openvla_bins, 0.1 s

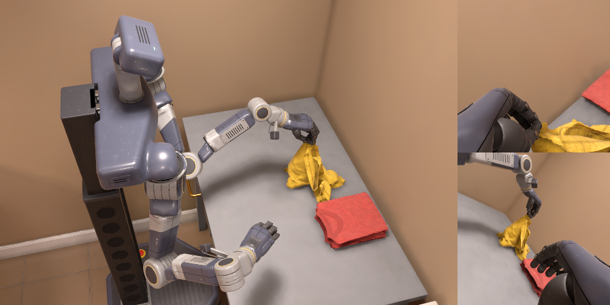R 92 267 1366, 24 31 92, 46 -87 17, 59, tips 15 10 124, 21 84 126, 4 84 125, -13 84 121, -28 87 110. L 283 -37 1624, 37 62 69, -93 30 23, 0, tips 15 -51 120, 20 -57 125, 3 -57 125, -13 -52 122, -27 -55 109. Base. Camera 2180, 0 -68 -73

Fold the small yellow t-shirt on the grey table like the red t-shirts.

128 128 128 128 128 128 158 128 128 128 128 128 128 128 128 128 128 128 128 128 128 128 128 128 128 128 128 128 0 128 128 128 128 128 128 128 128 128 128 128 128 128 128 128 128 128 128
